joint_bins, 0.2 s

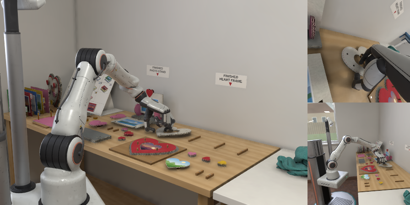R joints -48 33 83 -67 75 72, 612 393 786, 4 -10 -99, 91 -42 8, 24, tips 23 35 155, 24 98 157, 9 62 105, -14 57 94, -31 56 84. Torso joints 313. Base. Camera -134 -1130 1310, 41 89 -21, 91 -42 1

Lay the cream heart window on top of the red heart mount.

128 129 129 127 127 130 38 128 128 128 128 125 128 128 128 128 128 128 128 128 128 128 128 128 128 128
